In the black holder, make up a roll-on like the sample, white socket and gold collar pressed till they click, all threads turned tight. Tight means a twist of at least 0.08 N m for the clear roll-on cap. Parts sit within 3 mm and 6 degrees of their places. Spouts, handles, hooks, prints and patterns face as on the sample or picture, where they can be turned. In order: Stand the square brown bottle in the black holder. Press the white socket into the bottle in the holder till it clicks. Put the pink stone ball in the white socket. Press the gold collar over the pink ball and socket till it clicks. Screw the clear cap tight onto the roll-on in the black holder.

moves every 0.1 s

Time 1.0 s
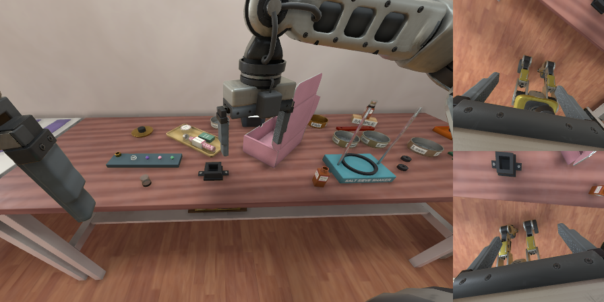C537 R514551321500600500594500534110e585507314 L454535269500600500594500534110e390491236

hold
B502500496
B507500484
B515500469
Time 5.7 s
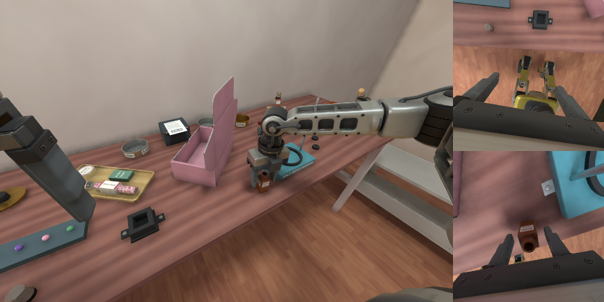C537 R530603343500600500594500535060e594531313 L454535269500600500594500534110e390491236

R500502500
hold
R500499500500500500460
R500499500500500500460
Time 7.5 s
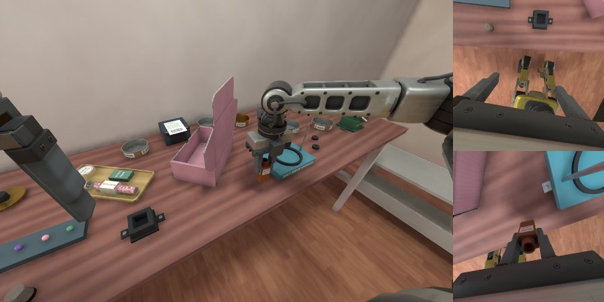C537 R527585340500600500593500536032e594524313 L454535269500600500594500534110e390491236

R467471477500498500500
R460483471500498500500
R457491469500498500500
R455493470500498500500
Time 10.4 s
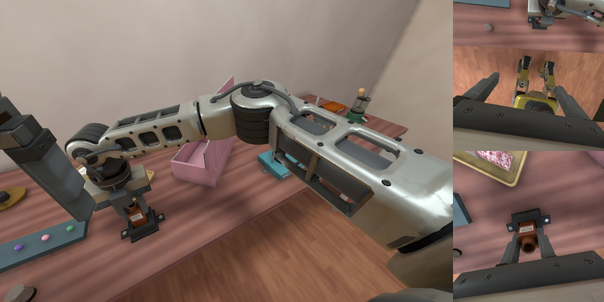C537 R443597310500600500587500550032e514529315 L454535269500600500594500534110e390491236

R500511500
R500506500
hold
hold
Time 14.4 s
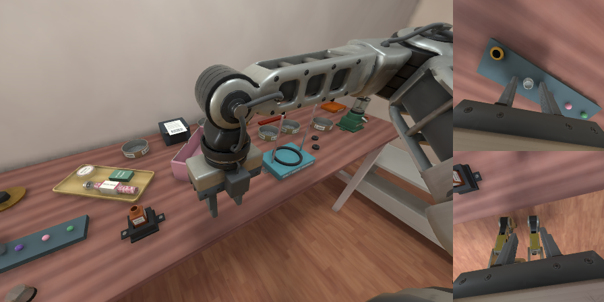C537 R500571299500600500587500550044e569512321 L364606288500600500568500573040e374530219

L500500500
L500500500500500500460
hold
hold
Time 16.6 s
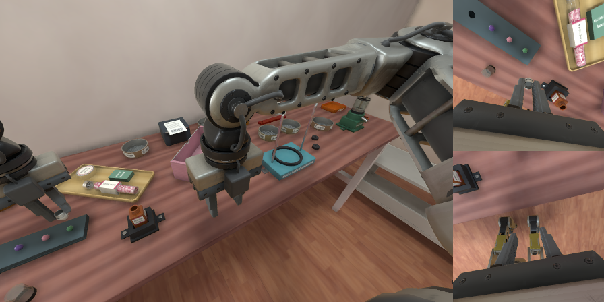C537 R500571299500600500587500550044e569512321 L413581302499600500568500574016e378519237

L550497514e517489535
L549496514e519491535
L548497515e521492534
L544499514
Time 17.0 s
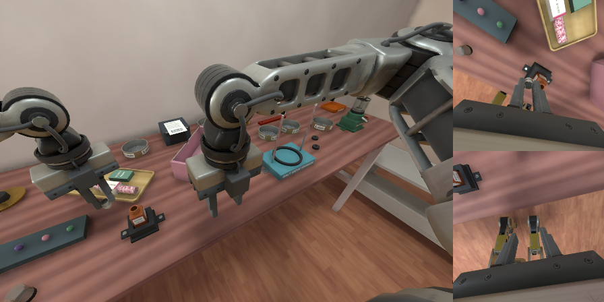C537 R500571299500600500587500550044e569512321 L434580308500600500568500573016e387515253

L538502511
L524507506
L510510503
L502507501
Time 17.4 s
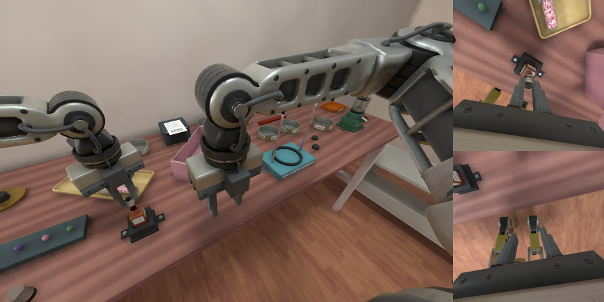C537 R500571299500600500587500550044e569512321 L443583311500600500568500574016e393515261

hold
hold
L500502499
L499505498
L499506499
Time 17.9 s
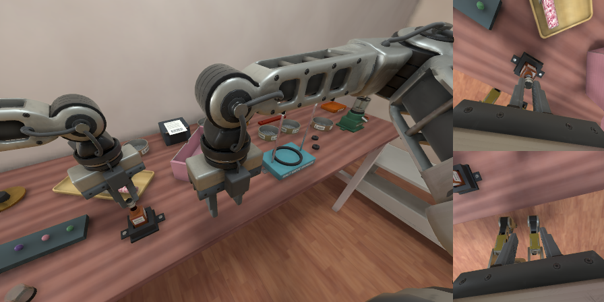C537 R500571299500600500587500550044e569512321 L443584311500600500568500573016e392516261

L500506500
L500507500
L500507500
L500507500
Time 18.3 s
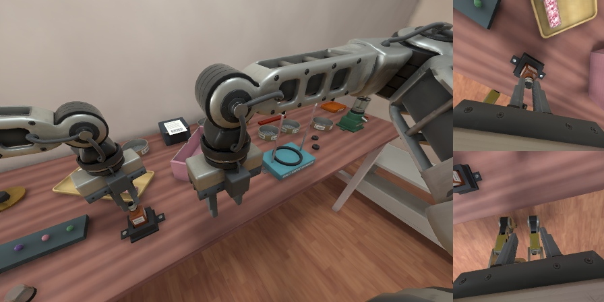C537 R500571299500600500587500550044e569512321 L443587310500600500568500573016e392517261

L500506500
L500506500
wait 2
L499508499
L499512499
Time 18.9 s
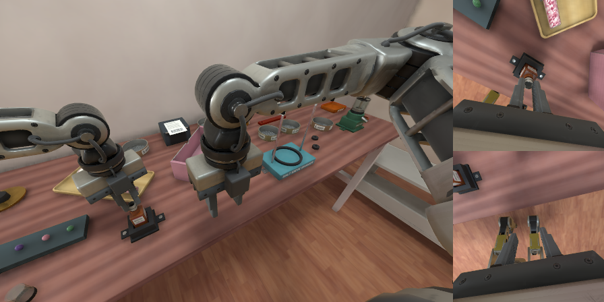C537 R500571299500600500587500550044e569512322 L443587311500600500568500574016e392517262

L499515499
L500516499
L500516499
hold
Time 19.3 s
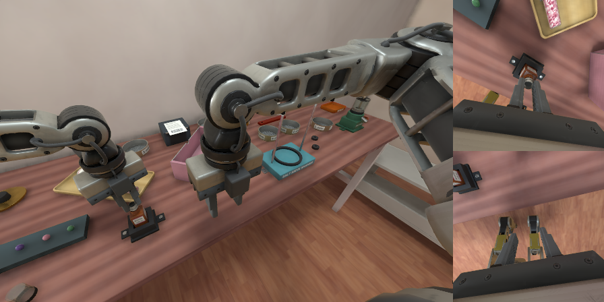C537 R500571299500600500587500550044e569512322 L443588311500600501568499574016e392518262

hold
hold
L499515499
L500518499
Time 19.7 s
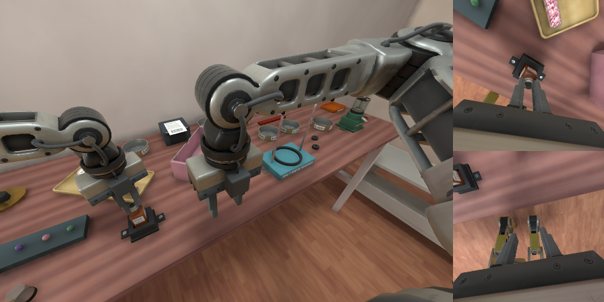C537 R500571299500600500587500550044e569512322 L443589311500600501568499574016e392518262

L500519499
L500520499
hold
hold
L500513499
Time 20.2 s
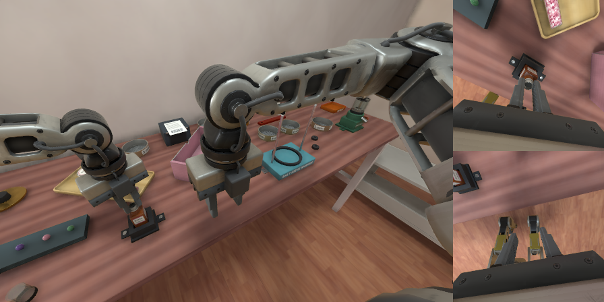C537 R500571299500600500587500550044e569512322 L443590311499600501568499574016e392519262

L500506499
L500503499
L500501499499501499520
L500500499
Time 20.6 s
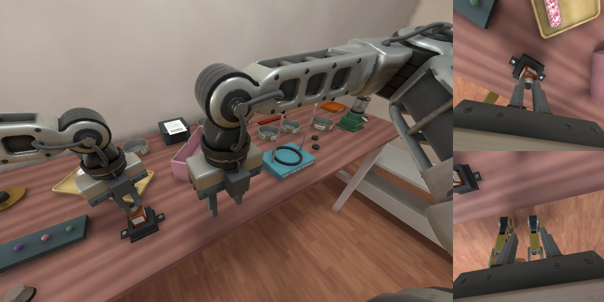C537 R500571299500600500587500550044e569512321 L443589311500600501568500573028e392518261

L500500500499500500500
hold
L500499500
L500494500
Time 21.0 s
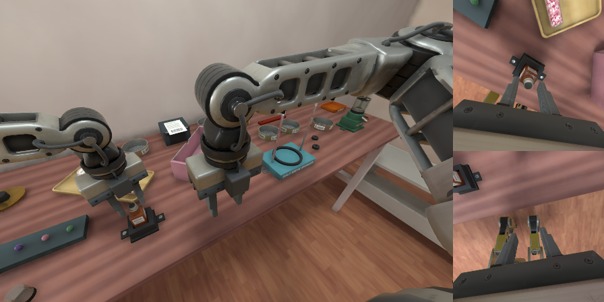C537 R500571299500600500587500550044e569512321 L443589311500600500568500573036e392519262

L498487499
L488480497
L475479495e487490480
L460488493e481496472
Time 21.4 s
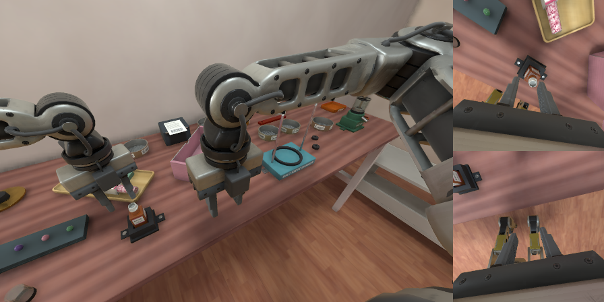C537 R500571299500600500587500550044e569512321 L438582309500600500568500573036e389515257

L450500490e478504467
L445506489e479508466
L445506489e482509467
L445506490e485510469
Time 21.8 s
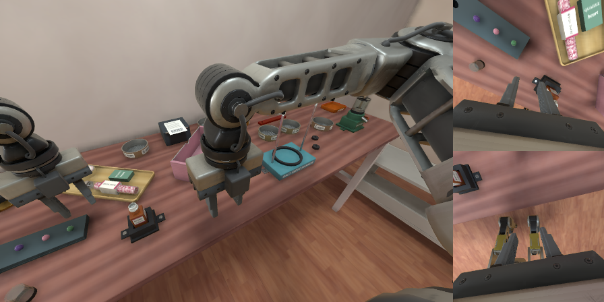C537 R500571299500600500587500550044e569512321 L415583305500600500568500573036e381518242

L446507490e488508471
L448510490
L453515491
L466526493
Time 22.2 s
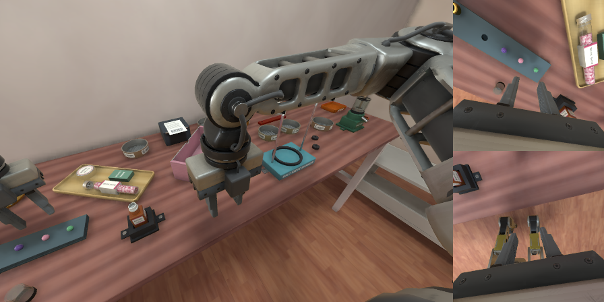C537 R500571299500600500587500550044e569512321 L393587301500600500568500573036e376522231

L479532496
L490528498
L497519500
L500510500
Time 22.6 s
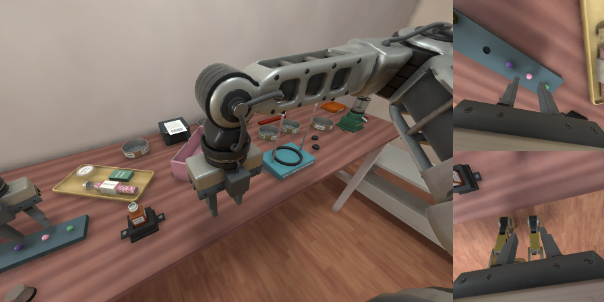C537 R500571299500600500587500550044e569512321 L387598299500600499568500573036e376526230

hold
hold
hold
L500504501
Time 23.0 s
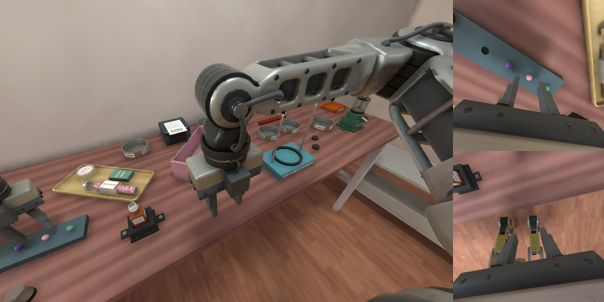C537 R500571299500600500587500550044e569512321 L387599299500600500568500573036e376527230

L500509501
L500513501
L500514501
L500512500
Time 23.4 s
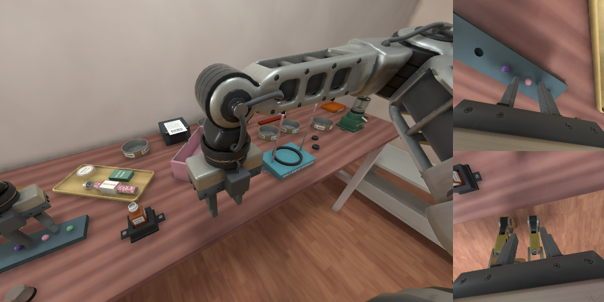C537 R500571299500600500587500550044e569512321 L387605300500600499568500573036e376528232

L500509500
hold
hold
L500500500
L500500500500500500473
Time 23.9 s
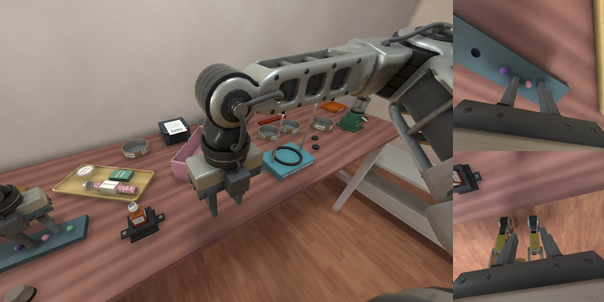C537 R500571299500600500587500550044e569512321 L387607300500600500568500573036e376529232

hold
hold
hold
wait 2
L500493500
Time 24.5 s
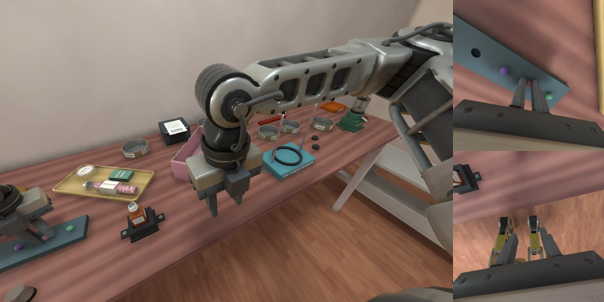C537 R500571299500600500587500550044e569512321 L387607300500600500568500573012e376529232

L501485500
L502471500e500487496
L506461501
L519459504
